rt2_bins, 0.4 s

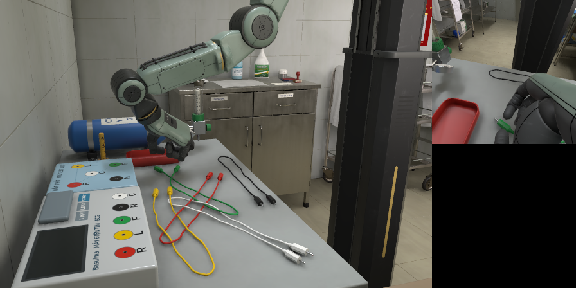R 482 -18 51, 15 -46 -87, -99 -3 -15, 10, tips 23 36 129, 24 77 131, 8 53 89, -13 48 80. Base. Camera 505 1000 385, -15 -95 -29, -99 15 0

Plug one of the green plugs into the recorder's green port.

0 128 129 112 128 140 141 232 128 128 128 128 128 128 128 128 128 128 128 128 128 128 128
